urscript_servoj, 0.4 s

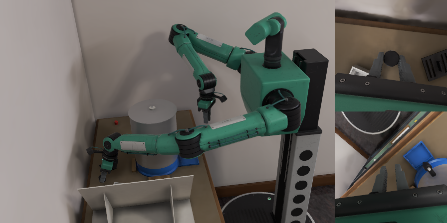R joints 113 25 -106 137 -80 71 140, 336 -60 211, 0 0 -100, 54 84 0, 18. L joints 83 11 -100 44 -99 58 -145, 858 119 68, 37 -2 -93, -6 -100 0, 31. Torso joints 638. Base. Camera 596 1415 1150, -4 -86 -51, -99 8 -6
servoj([1.9715, 0.4356, -1.8539, 2.3842, -1.3935, 1.2413, 2.4369]) # right
rq_move(214) # right
servoj([1.4500, 0.1901, -1.7528, 0.7687, -1.7283, 1.0138, -2.5331]) # left
rq_move(184) # left
set_torso([0.638])
set_base([0.000, 0.000, 0.0000])

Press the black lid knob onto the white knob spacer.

servoj([1.5996, 0.2119, -1.7990, 0.8250, -1.7733, 1.3149, -1.8322]) # left
rq_move(255) # left
